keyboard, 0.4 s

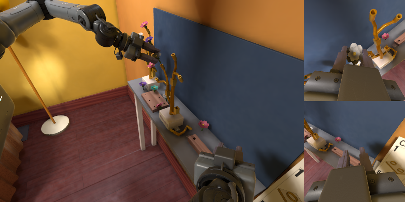R 172 336 215, 50 41 76, 87 -23 -45, 27. L 8 285 639, 87 48 12, -19 55 -81, 36. Base. Camera 616, -2 64 77, 100 3 0

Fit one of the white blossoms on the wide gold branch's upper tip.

L> d5 f12 w3 i1 l1 x3
